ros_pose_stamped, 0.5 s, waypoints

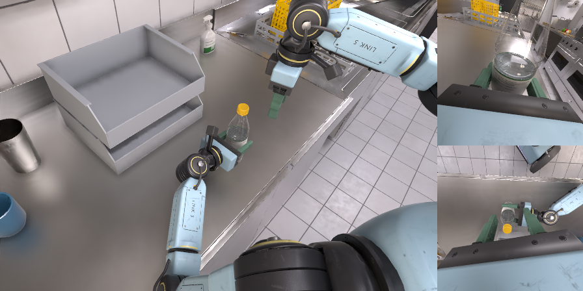R 439 130 286, 0 0 -100, -87 49 0, 56. L 521 178 77, 69 -70 -17, -71 -70 1, 62. Camera -41 342 698, 65 -12 -75, -7 -99 10
right_pose: {position: {x: 0.4393, y: 0.1304, z: 0.2860}, orientation: {x: 0.504, y: -0.864, z: 0.001, w: 0.003}}
right_gripper: {position: 0.0560}
left_pose: {position: {x: 0.5211, y: 0.1778, z: 0.0770}, orientation: {x: 0.707, y: -0.293, z: 0.593, w: 0.250}}
left_gripper: {position: 0.0616}

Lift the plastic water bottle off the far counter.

right_pose: {position: {x: 0.4395, y: 0.1300, z: 0.2863}, orientation: {x: 0.504, y: -0.864, z: 0.001, w: 0.003}}
left_pose: {position: {x: 0.5210, y: 0.1786, z: 0.1066}, orientation: {x: 0.708, y: -0.293, z: 0.592, w: 0.250}}
left_gripper: {position: 0.0566}
